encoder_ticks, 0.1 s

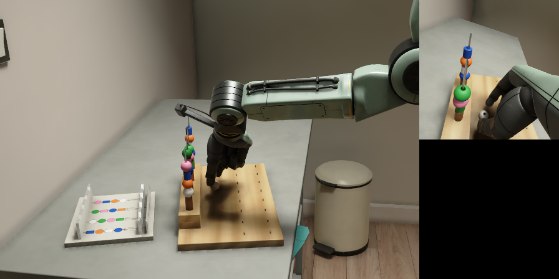R joints 24 4 81 -40 -75 109, 461 -312 56, 27 -15 -95, -50 -87 -1, 15, tips 19 32 149, 21 81 150, 8 52 90, -13 48 80. Torso joints 829. Camera 587 813 567, -10 -93 -35, -99 12 -5
2322,2089,2967,1595,1194,3293,15,19,32,149,21,81,150,8,52,90,-13,48,80,829

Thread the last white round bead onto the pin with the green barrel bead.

2322,2095,2938,1590,1211,3307,15,19,33,149,20,81,150,8,53,89,-13,48,79,829
